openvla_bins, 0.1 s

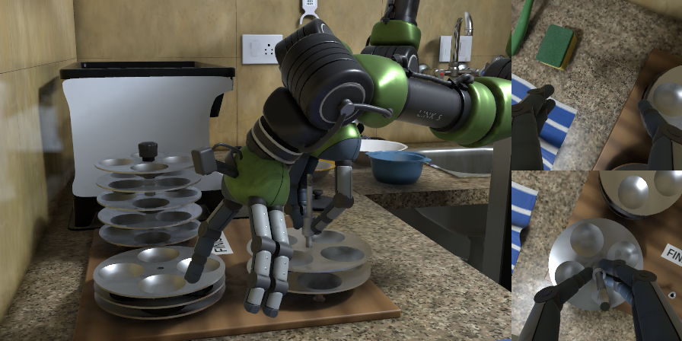R 75 68 768, -21 97 10, -67 -22 71, 6, tips 0 -12 144, 12 11 146, -12 12 146. L -31 119 597, -28 95 -14, -57 -5 82, 120, tips 0 69 145, 12 -68 147, -12 -68 147. Camera 1188, 0 -98 -22

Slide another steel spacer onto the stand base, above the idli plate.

128 129 128 128 128 128 0 128 128 128 128 128 128 128 128 128 128 128 128 128 128 128 244 128 128 128 128 128 128 128 128 128
